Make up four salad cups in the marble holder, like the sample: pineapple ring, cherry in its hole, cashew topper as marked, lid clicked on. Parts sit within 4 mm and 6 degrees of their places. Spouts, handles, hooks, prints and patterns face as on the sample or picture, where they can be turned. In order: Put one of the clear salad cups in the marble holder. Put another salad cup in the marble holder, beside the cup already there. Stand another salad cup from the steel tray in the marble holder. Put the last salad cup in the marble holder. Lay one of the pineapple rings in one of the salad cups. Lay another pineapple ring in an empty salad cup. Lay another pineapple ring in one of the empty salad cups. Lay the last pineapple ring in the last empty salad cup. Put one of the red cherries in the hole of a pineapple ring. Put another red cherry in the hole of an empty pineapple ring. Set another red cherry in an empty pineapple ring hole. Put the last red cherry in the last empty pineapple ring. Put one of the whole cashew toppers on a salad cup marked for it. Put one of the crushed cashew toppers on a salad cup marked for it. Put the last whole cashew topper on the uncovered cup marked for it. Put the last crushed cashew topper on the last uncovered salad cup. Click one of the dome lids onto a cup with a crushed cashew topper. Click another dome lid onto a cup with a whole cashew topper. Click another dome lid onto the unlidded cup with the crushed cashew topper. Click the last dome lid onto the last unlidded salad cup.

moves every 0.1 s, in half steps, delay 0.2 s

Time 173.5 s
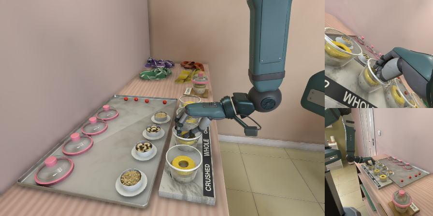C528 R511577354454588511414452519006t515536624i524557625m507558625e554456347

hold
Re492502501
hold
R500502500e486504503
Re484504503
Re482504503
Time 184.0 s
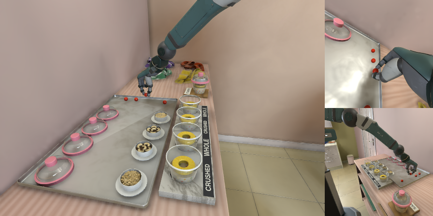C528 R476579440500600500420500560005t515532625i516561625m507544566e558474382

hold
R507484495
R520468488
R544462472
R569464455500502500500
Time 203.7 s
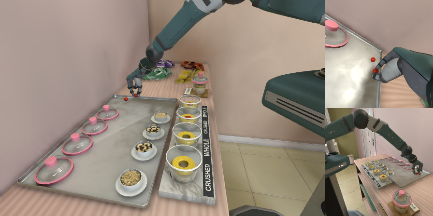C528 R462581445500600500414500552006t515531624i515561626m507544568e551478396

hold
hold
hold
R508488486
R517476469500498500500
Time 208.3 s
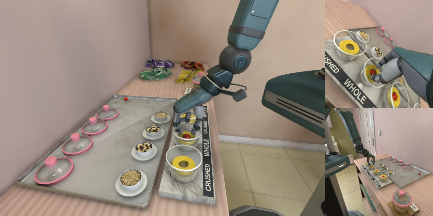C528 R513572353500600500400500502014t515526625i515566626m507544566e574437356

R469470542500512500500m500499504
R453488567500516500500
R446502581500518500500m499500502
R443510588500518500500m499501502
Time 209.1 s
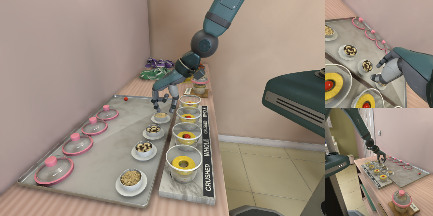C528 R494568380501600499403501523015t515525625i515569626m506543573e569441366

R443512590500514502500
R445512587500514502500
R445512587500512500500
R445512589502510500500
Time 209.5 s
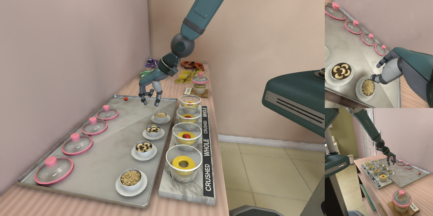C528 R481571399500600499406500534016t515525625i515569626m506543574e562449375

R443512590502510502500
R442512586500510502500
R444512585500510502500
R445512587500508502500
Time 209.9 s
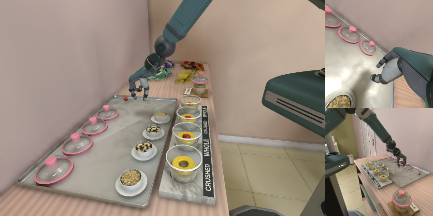C528 R468573418501600500409501541016t515525625i515569626m506543574e555460383

R443512588502508502500
R444514585500508502500
R449514576500506502500
R457516565500506502500
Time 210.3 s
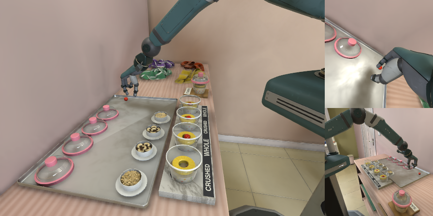C528 R456576437501600500412501547016t515525625i515569626m506543574e549476391

R471514542
R486512523
R496508511502500502500
R499506504
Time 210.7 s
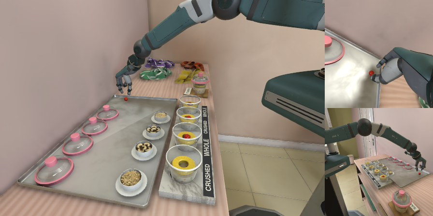C528 R449579447500600500413501550016t515525625i515569626m506543574e546490396

hold
hold
hold
R500510498
R500520498
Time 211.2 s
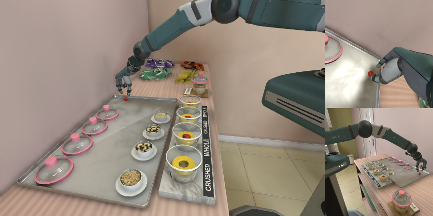C528 R449580447500600500413500550016t515525625i515569626m506543574e546491396

R500524500
R502522500
R502520500
R500518500
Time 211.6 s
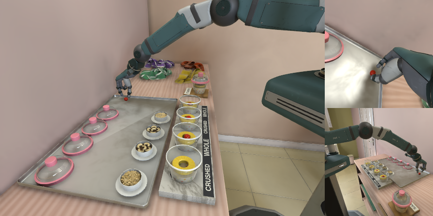C528 R449584447500600500413500549016t515525625i515569626m506543574e545494396

R500510500
hold
hold
Rt500506500i500494500
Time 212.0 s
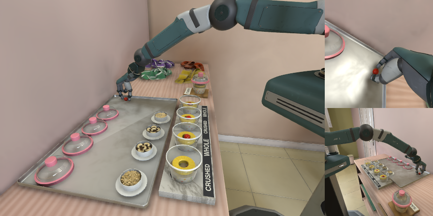C528 R449587447500600500413500549016t515525625i515569626m506543574e545496396

hold
R500500500t500506500i500494500
Rt500501499i500498499
Rt501505498i501494498m500500499
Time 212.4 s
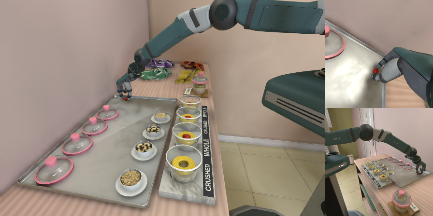C528 R449587447500600500413500549008t515531625i515563626m506543574e545496396

Rt501506498m500500497
R500498500
R500492500t500505499m500500497
R500482500m500500497
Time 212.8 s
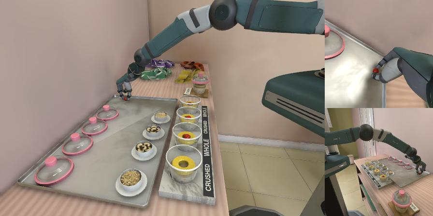C528 R449587447500600500413500549006t516532624i515562625m506544572e545496396

R500472500m500500497
R502466500
R502470500m500500497
R500476500
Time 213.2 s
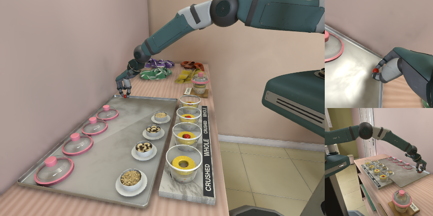C528 R449582447500600500413500549006t515532624i515562625m506544568e545492396

R500488500
hold
hold
hold
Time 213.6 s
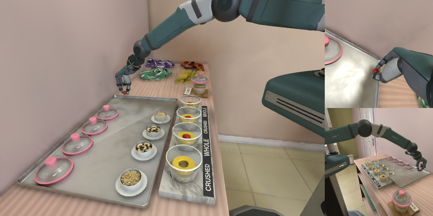C528 R449579447500600500413500549006t515532624i515562625m506544566e546490396

R509496482500498500500
R521494460500496500500
R534490433500494500500
R543488413500492500500
R546486404500490498500
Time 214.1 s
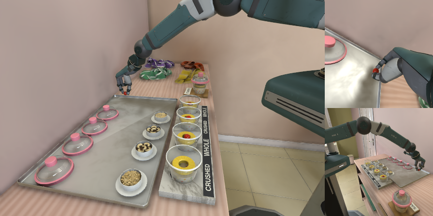C528 R452578441500600500412500548006t515532624i515562625m506544566e547480392

R547488402500488498500
R547488400500488498500
R546486398500488498500
R546486398500488498500
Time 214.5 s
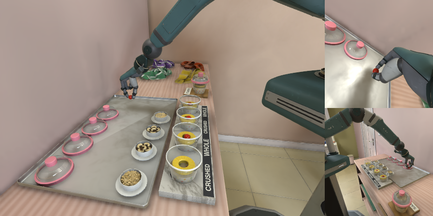C528 R462575420500600501408499540006t515532624i515562625m506544566e552464383

R546488398500486498500
R546488398500486498500
R546488398498486498500
R546488396500484498500
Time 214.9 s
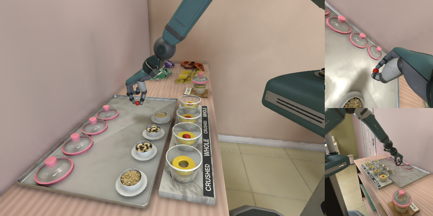C528 R473572399500600501405500531006t515532624i515562625m506544566e558453374

R546488396500482500500
R546488396500482500500
R546486398500482498500
R546486398500480498500
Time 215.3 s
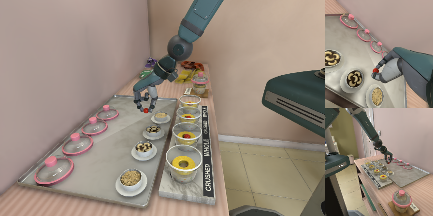C528 R483570377499600501402499518006t515532624i515562625m506544566e564445364

R546488396500478498500
R546488394500478500500
R546488396498478500500
R546488398498478498500
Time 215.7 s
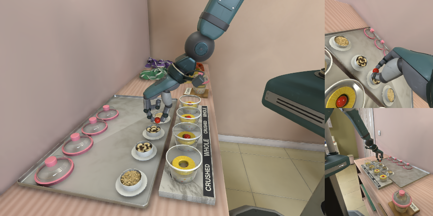C528 R494567355500600501400500503006t515532624i515562625m506544566e571439355

R544490405500478498500
R537496416500480500500
R530504429500484500500
R521522447500488498500
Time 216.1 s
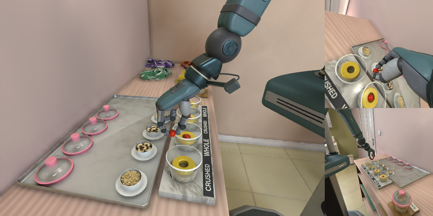C528 R503565335500600501401500486006t515532624i515562625m506544566e576436348

R514538465500492500500
R507540480
R502534491
R502528498500500500500
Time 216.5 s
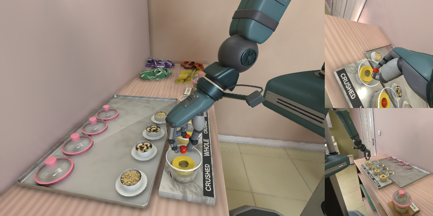C528 R507570326500600500403500477006t515532624i515562625m506544566e572439344

R502522500
R500512500
hold
hold
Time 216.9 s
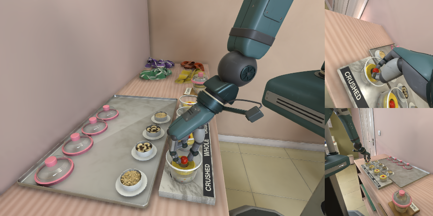C528 R508576325500600500403500477006t515532624i515562625m506544566e568442343

Rt500503499i501496499
Rt500501500i500499500
Rt500499500i500501500
Rt500498500i500502500
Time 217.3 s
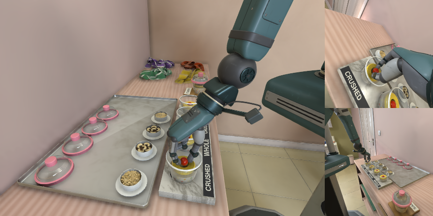C528 R508576325500600500403500477007t515531624i516562625m506544566e568442343

hold
hold
R500496500t500499500m500500502
R500480500t500499500i499501500
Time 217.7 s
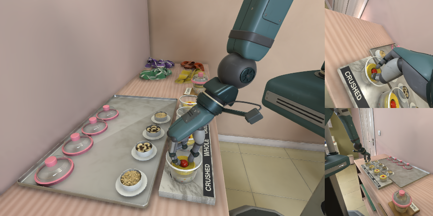C528 R508576325500600500403500477009t515530624i516564625m506544566e568442343

R500462500t500499500m500500502
R502456500m500500502
R502460500t500499500i500501500m500500502
R500476500m500500502
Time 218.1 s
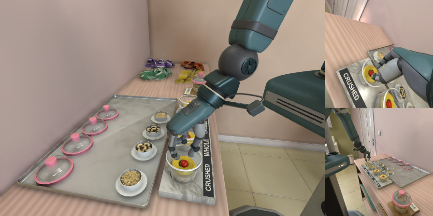C528 R508569325500600500403500477011t515529624i515565625m506544568e574438344

R500492500m500500502
Rm500500502
Rm500500502
Rm500500502
Rt500495501i500505501m500500505
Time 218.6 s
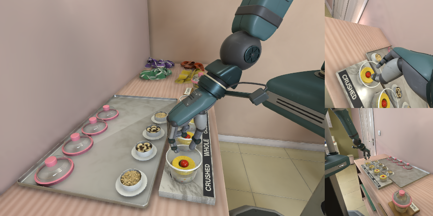C528 R508566325500600500403500477011t515528624i515566625m506543572e576436345

Rt500483502i500519502m499501520
Rt500471501i502530501m497527545
Rt500470499i503528499m497552546
Rt500476497i506520497m498553528
Rm500537507
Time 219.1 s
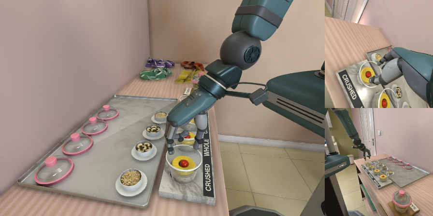C528 R508566325500600500403500477052t515506626i516592627m504556610e576436345

Rm501518500
hold
hold
R484500513500504500500t500505501i500492501m500494499
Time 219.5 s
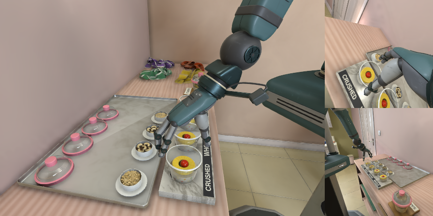C528 R508566325500600500403500477096t515489623i521605624m504605626e576436345

R465500531500510500500t500511501i500484501m500489500
R442500549500514500500t500515501i500486501m500488500
R426500564500518500500t500512500i500495500m500488500
R420500572500518500500t500504500i500496500m500495500
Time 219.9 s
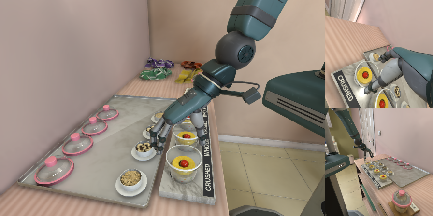C528 R502566330500600500402500482084t515497624i521593625m504597625e573438347

R420502572500518500500t500503500m500495500
R432508563500514502500t500504500m500499500
R448516550500510502500t500502500m500498500
R472532527t500503500i500497500
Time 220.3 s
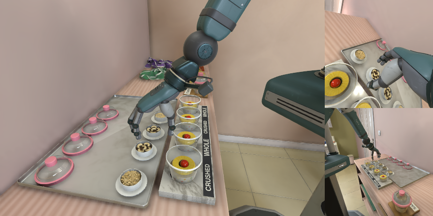C528 R485567344501600500400501495068t515505625i521588625m504589625e565444353

R492546510t500499500i500499500
R499544504t500499500
R501532504t500499500i500501500
R502518502
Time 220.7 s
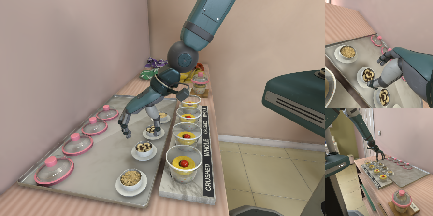C528 R480575349500600500400500499065t515507625i521586625m504588625e558450354

R502508500
hold
hold
hold
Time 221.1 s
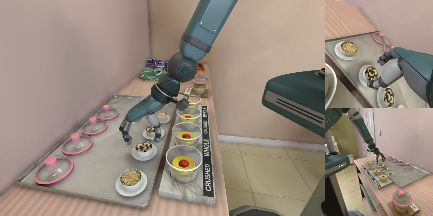C528 R480578349500600500400500499065t515507625i521587625m504588625e556451354

R500514500
R500528500500500500500
R500532500
R500526500
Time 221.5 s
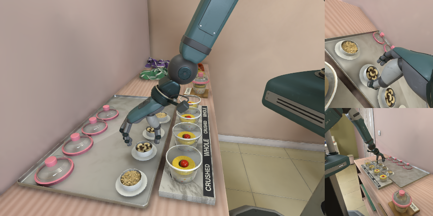C528 R480581349500600500400500499065t515507625i521587625m504588625e554453354

R500514502
hold
hold
Rt500505500i500494500m500494500
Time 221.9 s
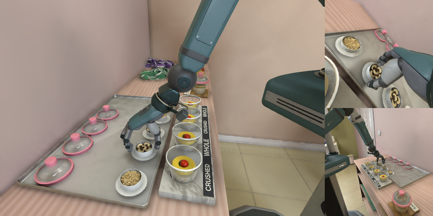C528 R480585349500600500400500499065t515507625i521587625m504588625e552456354

Rt500511500i500488500m500488500
Rt500511500i500488500m500488500
Rt500511500i500495500m500493500
Rt500499500i500499500m500500499
Rt500503499i500497499m500499499
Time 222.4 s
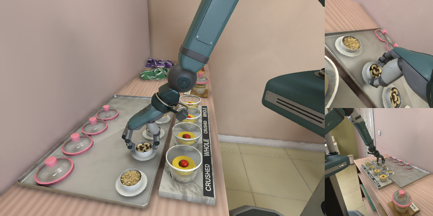C528 R480585349500600500400500499049t515513625i521577626m504577626e552456354

Rt500508499i500493499m500497499
Rt501511499
hold
R500492500t501511499i499492499m500496500
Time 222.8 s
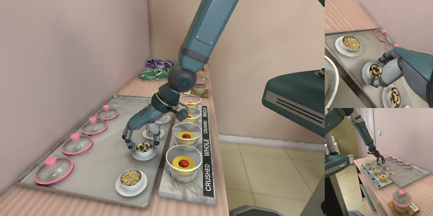C528 R480585349500600500400500499048t515514624i522577625m504577625e552456354

R500482500
R502472500
R502466500
R500468500
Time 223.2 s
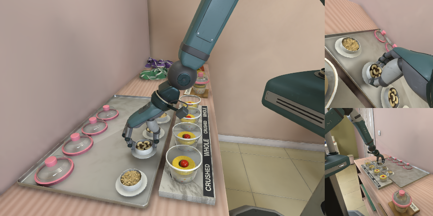C528 R480581349500600500400500499048t515514625i521577625m504576625e554453354

R500474500
R500486500
hold
hold
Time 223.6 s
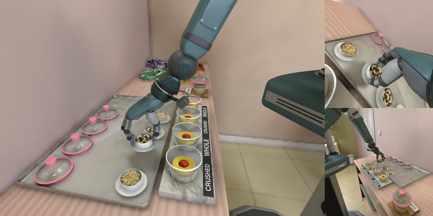C528 R480576349500600500400500499048t515514625i521577625m504576625e557450354

hold
R503482504
R508462509500502500500
R523448528500506500500
R538446552500512500500
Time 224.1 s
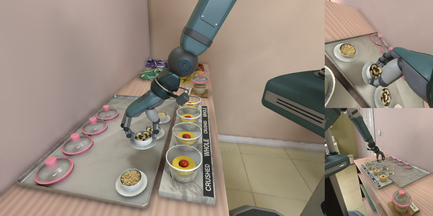C528 R480572350500600500400500499048t515514625i521577625m504576625e560447354

R551462570500516500500
R557480581500518500500
R560490585500520498500
R561492587500520498500
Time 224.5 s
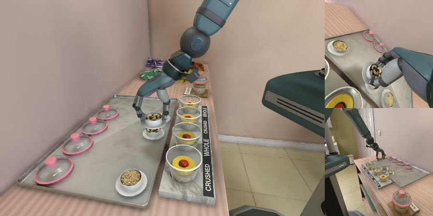C528 R491564364499600500401499510048t515514625i521577625m504576625e571439359

R563492588502522500500
R563492590502522500500
R561492589500524500500
R563492588500526498500
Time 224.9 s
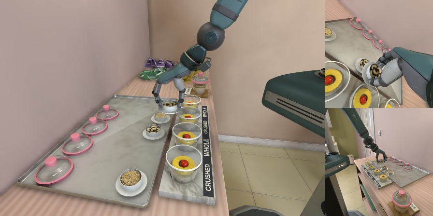C528 R504562382499600500404500527048t515514625i521577625m504576625e579435365

R561492589502524498500
R558494585502524500500
R552500574500522500500
R541506560500518500500
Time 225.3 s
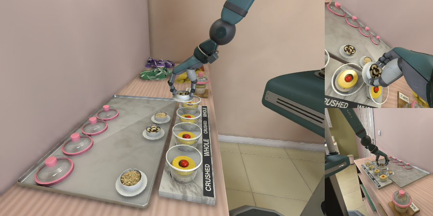C528 R517560399500600500410500544048t515514625i521577625m504576625e586433370

R528518542502510500500
R516530523502506500500
R508532511
R503526506
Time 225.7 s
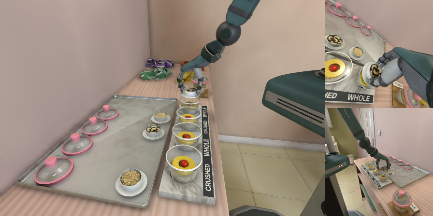C528 R523564408500600500415500552048t515514625i521577625m504576625e585434375

R500522502
R500520502
R500512500
R500504500
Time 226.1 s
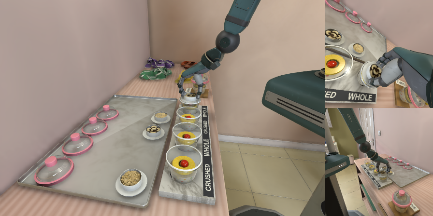C528 R524570409500600500415500553048t515514625i521577625m504576625e581437378

hold
hold
Rt500509499i500494499m500497499
Rt500503500i500498500m500499500
Rt500499500i500501500m500501500
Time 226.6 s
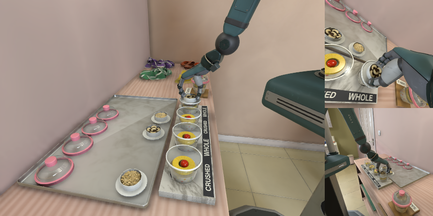C528 R524570409500600500415500553049t515513625i521577625m504576625e581437378

Rt500497500i500503500m500503500
Rt500495500i500505500m500505500
Rt500495500i500507500m500507500
Rt500499500i500505500
Ri500502500
R500496500
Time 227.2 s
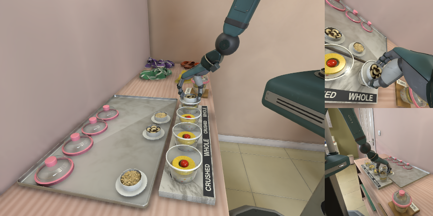C528 R524570409500600500415500553060t515508625i521583625m504583625e581437378

R500482500
R498466498t500497500i500503500m500503500
R480462491500496498500
R454468484500490498500t500498500
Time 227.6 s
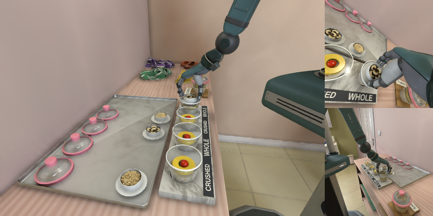C528 R524567409500600500415500553060t515509625i521584625m504585625e584435376

R428484474500486500500
R409502468500484500500
R404520465500482500500
R408534466500484500500
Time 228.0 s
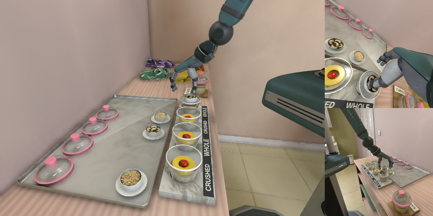C528 R512562405500600500411500545065t515507625i521587625m504587625e580436373

R430552472500488502500
R456564480500494502500
R480554489
R493534495
